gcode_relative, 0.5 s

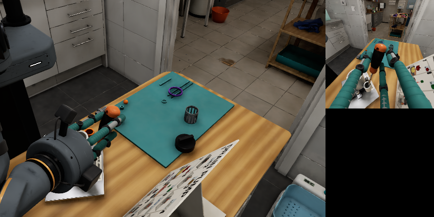R 517 95 226, -31 90 -30, 61 43 66, 46. Base. Camera 880 -180 672, -47 60 -65, 74 67 8

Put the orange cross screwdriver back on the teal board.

G91 G1 X3.7 Y10.3 Z49.5 A0.0 B0.0 C0.0 S31.0
